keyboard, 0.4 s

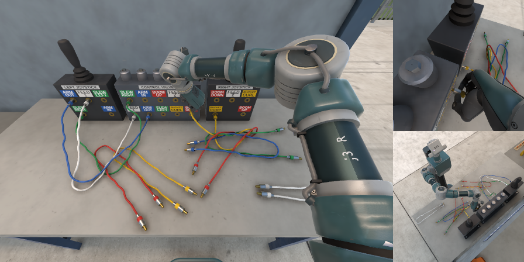R -32 404 528, -35 85 39, 93 38 0, 1, tips 19 38 106, 18 62 108, 6 46 62, -10 44 56, -22 42 51. Base. Head 0 47. Camera 522, 0 73 68, 100 0 0

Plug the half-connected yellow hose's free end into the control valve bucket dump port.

> f2 s4 thumb -4 -26 19 index -5 26 18
